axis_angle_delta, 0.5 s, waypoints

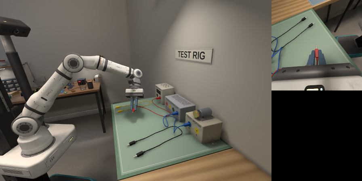R 597 202 88, -2 -62 -79, -100 3 1, 11. Camera 760 -465 442, -19 92 -33, 98 17 -9

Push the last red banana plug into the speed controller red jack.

position: 4.6 4.0 0.5; rotation: 0.00 -0.01 1.00 44.3; gripper: 0.0
